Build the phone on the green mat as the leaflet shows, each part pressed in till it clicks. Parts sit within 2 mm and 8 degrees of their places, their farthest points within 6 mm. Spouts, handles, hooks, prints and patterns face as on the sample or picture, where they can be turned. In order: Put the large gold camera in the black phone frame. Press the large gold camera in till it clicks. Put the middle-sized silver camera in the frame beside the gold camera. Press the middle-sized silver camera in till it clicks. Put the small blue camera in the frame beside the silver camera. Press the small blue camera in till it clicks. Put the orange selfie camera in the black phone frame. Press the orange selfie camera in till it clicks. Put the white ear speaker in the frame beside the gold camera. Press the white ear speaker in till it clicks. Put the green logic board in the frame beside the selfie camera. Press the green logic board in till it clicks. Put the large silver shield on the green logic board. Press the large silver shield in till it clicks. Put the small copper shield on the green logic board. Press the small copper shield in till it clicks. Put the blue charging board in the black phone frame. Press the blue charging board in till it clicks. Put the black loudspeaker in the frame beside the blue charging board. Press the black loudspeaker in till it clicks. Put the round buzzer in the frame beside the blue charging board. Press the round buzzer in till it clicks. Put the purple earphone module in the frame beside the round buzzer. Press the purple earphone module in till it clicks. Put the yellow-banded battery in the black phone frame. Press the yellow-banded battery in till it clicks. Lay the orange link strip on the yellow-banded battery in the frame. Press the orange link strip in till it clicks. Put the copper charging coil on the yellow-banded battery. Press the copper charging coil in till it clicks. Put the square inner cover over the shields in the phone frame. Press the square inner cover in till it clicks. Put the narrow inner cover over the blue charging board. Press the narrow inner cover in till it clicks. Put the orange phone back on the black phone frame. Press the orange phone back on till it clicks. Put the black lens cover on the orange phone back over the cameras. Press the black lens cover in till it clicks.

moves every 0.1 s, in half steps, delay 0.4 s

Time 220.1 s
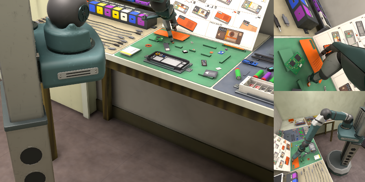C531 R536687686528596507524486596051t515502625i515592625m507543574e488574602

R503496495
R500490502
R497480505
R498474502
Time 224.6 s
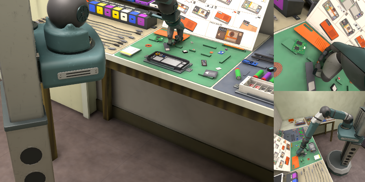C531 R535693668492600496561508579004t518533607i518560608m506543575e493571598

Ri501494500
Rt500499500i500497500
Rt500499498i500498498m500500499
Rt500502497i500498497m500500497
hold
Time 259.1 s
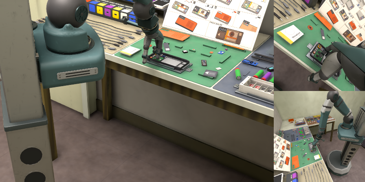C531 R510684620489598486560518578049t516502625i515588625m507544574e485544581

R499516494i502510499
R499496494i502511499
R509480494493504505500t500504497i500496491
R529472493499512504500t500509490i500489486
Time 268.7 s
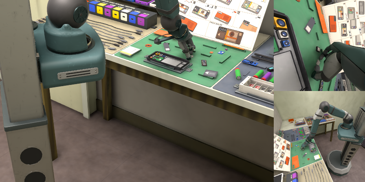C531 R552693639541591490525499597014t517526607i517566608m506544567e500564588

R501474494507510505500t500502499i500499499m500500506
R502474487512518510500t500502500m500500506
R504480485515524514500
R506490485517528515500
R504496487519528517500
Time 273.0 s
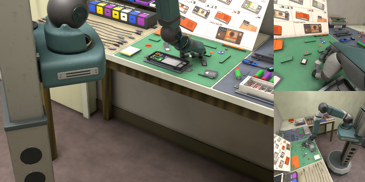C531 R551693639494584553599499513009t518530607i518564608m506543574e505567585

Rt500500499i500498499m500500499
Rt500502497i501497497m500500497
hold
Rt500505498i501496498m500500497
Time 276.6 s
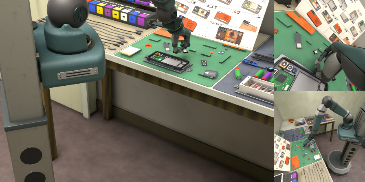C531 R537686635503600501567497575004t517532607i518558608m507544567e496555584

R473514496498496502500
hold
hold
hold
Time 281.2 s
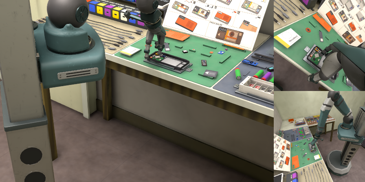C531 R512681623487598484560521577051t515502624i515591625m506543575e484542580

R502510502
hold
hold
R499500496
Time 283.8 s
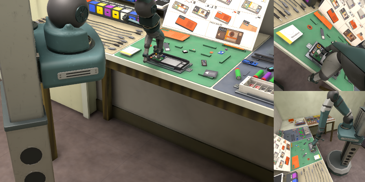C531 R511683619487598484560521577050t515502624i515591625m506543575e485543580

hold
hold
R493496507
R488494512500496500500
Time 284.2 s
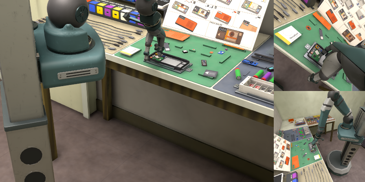C531 R512681620487598484561521577050t515502624i515591625m506543575e484542579

R490496512
hold
hold
hold
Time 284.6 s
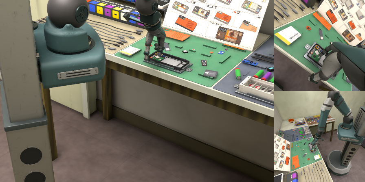C531 R511681620487598484561521577050t515502624i515591625m506543575e484541579

R505506493500502500500
R512510488500504500500
R510510490
R506504497500502500500
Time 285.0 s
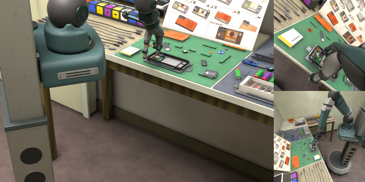C531 R510681622487598484559521578050t515502624i515591625m506543575e483541579

hold
hold
R500504500
R500508500
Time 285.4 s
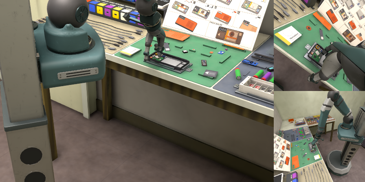C531 R512682620487598484561521577050t515502624i515591625m506543575e484542580

hold
hold
R502500502
R503500504
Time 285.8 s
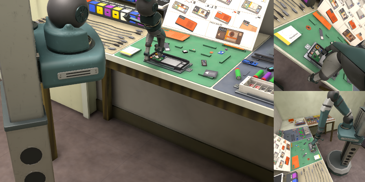C531 R512682620487598484561521577050t515502624i515591625m506543575e485543580

R503500506
R503500506
R503500504
R503500504
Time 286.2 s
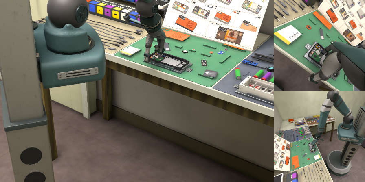C531 R512683620487598484561521577050t515502624i515591625m506543575e485543580

R503500504
R503500504
hold
hold
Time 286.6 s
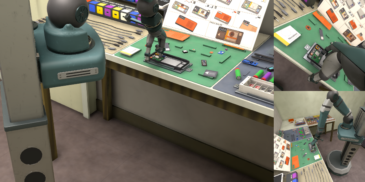C531 R512683621487598484561521577050t515502624i515591625m506543575e485544581

R500500500
hold
hold
R500500498
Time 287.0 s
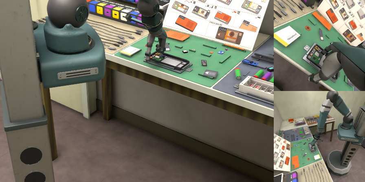C531 R513683622487598484561521577050t515502624i515591625m506543575e485544581

R499498496
R499492496
R501486496
hold
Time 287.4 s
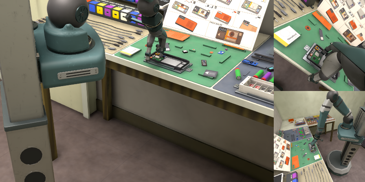C531 R513683622487598484561521577050t515502624i515591625m506543575e485544581

R500496498
hold
hold
R488496502500498500500
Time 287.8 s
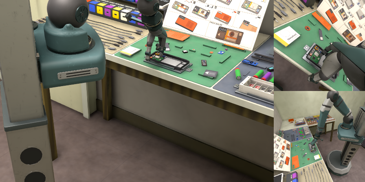C531 R513682621487598484561521577050t515502624i515591625m506543575e485543580

R478492504500496500500
R482494501500496500500
hold
R500500500
hold
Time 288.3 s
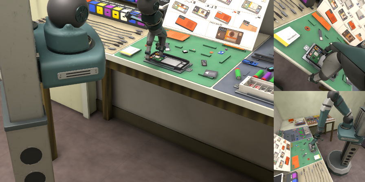C531 R512681621487598484560521577050t515502624i515591625m506543575e484542579

hold
R500508500
R500516502
R500522502
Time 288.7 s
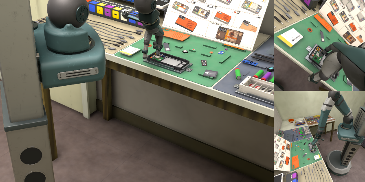C531 R510680621487598483559521578050t515502624i515591625m506543575e483541579

R500522502
R498522498
R497526496i500503500
R497526496
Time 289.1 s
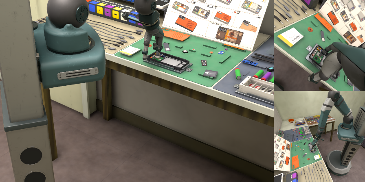C531 R510682622487598483559521578050t515502624i515591625m506543575e483542580

Ri500505500
Ri501507501
hold
R497520494i501509500
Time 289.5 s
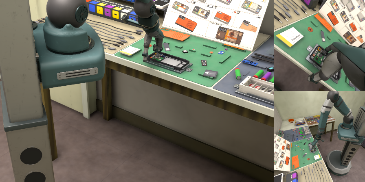C531 R510684622489598486560518578049t515502624i515588625m506543575e484544582

R497506494i502510499
R504488497t500502499i501503496
R530478509492502503500t500506493i501498495
R558474520496504501500t500506493i500493493
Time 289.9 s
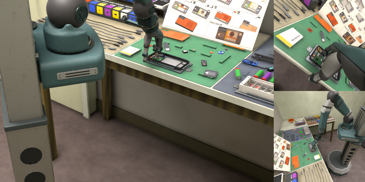C531 R510684623490599487560516579048t515502624i514587626m506543575e484544582

R584484528500506498500t500504493i500494492
R599494534499506496500t500503495i500496496
R606500537501504494500t500506498i500495500m500500499
R608500536501504494500t500502497i500499498m499500500
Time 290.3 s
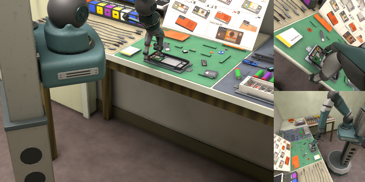C531 R512682623488598484560520578047t515505623i515590623m506543575e484543580

R605500535501504494500t500503499i500497499m500500499
R607502534501504494500t500506499i500494498m500500497
R607502534501502494500t500498499i500501499m500500501
R603504533501502494500m500500501
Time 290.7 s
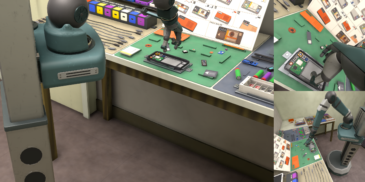C531 R531679630490598484563518575037t515511615i516583617m506543574e491547580

R586522528501502494500t500496499
R565538521
R536532510
R513512502
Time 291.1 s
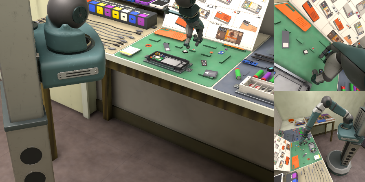C531 R553680637493599484566516574030t515515614i516578615m506543573e499556582

hold
hold
R500516500
R500528500
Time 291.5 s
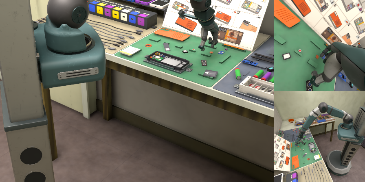C531 R568685642495599484566515573036t515512613i516582614m506543574e506568584

R500528500
R500516502
R493508507
R486504513500496500500
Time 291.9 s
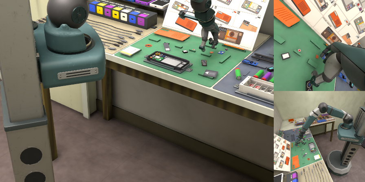C531 R568686641496599485567514573036t515512613i516582614m506543574e506568584

R479504518500494500500
R477504520500494500500
R477504520500494500500i499502500
R477504522498494502500
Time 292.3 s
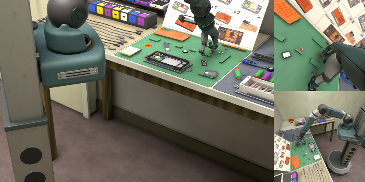C531 R567690642496599485567514573036t515512613i516581614m506543574e507571585

R475502522498494502500
R475502522i500502500
R475502520500494500500
R477502520500494500500i500502501
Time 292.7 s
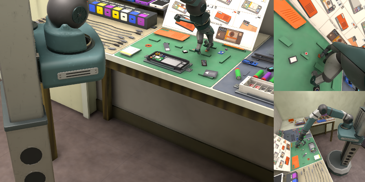C531 R563690646497599485564513576036t515512613i515581613m506543574e505571587

R475502522500494500500
R475502522498494502500
R477504520498494502500i501500501
R481502518
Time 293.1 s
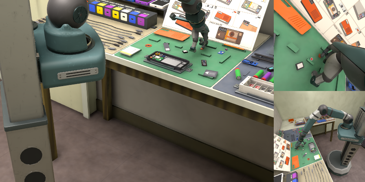C531 R559690651497599485561513578037t515512613i515583613m506543574e503571589

R488498510500498500500
R495494505
R498484500
R500478500
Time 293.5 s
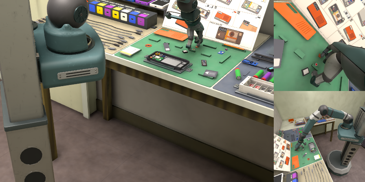C531 R555690655498599485558514581037t515512613i515583613m506543574e501571592

R500484500i500499499
R500494500
hold
hold
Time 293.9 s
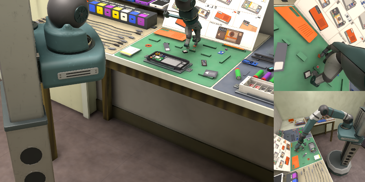C531 R553689656498599485557514581037t515512613i515583614m506543574e500570592

R502498500508512501500t501511494i501488494
R504500497517524503500t501512494
R504500497521528505500i501490496
R502500498521528505500t501507498i501494499
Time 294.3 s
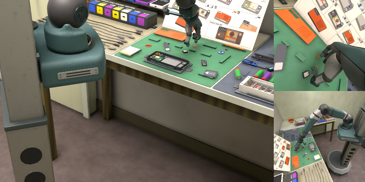C531 R553686656498599485557514581036t515512613i515582613m506543574e499569591

R502500498521528505500t501507499i500495500
R501500496523528506500i501495500
R501502496523528506500t500499499i501495498m500500499
R502502498523528506500t500499500i500498500m500500501
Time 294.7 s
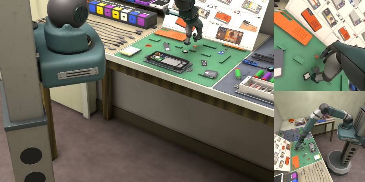C531 R553686657495600495567507574020t516522607i517571608m506543574e499568591

R502502498523526506500t501501500m500500501
R501500496526526508500
R501500496526526508500t500505498i501494497m500500498
R502500498526524508500t500501500i500499500m500501500
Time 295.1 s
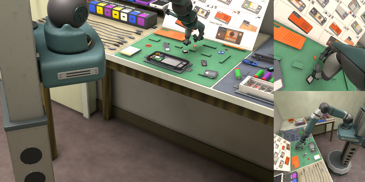C531 R554686657492599512581499559011t517528606i518564607m506543574e500566590

R502502498526524508500i500501501
R502502498526524508500m500500501
R499504496526522510500
R500504498528522509500
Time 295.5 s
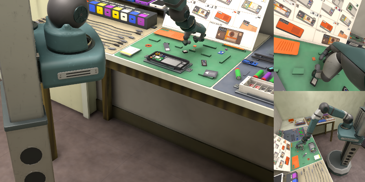C531 R554686657491594532591495542008t518530606i518563607m506543574e500566589

R500504498528522509500
R504502497528520509500
R506508499526520510500
R508516501524518510500
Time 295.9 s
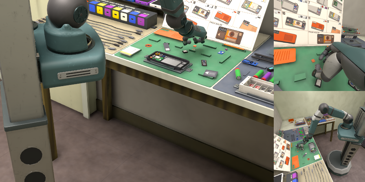C531 R554686657493586550597494525009t518530606i518564608m506544574e501568589

R508512501515512506500
R504506499506504501500
hold
hold
